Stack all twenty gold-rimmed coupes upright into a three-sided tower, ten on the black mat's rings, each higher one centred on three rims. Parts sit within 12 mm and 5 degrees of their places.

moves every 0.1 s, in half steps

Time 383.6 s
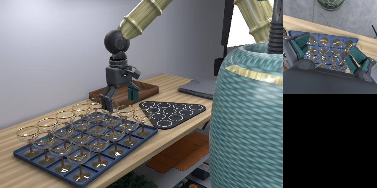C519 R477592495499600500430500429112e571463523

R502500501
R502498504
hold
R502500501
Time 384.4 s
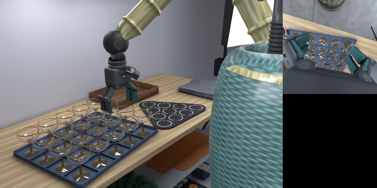C519 R477593495499600500432500427107e569463523

R511506523502480501460
R515508530503472500460
R519512538503466500462
R522514545503464500500
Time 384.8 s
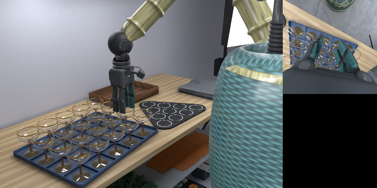C519 R481595502499600502449501414036e572465530

R527514549503464500500e526518557
R527514549503464500500
R527514549503464500500
R525514547503462500500
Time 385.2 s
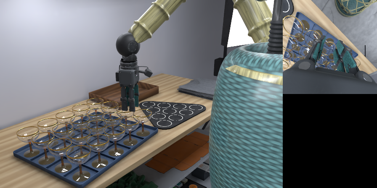C519 R487598513498600503474503403036e578468542

R525514547503462500500
R526514550504462501500e532522552
R526514550504462501500
R525514547503462500500
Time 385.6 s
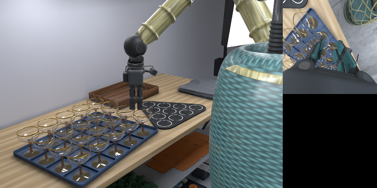C519 R492601524497600505503505400036e585473553

R525514547503462500500
R525514547503464500500
R527514549503464500500e540530548
R526516550503462500500e541532549
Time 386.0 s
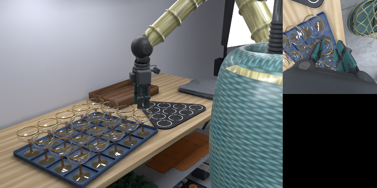C519 R498604534496600506530507405036e593479564

R524516549503462500500e541532546
R525516545504464501500e540530541
R521518539504464501500e535528537
R519520536503464500500
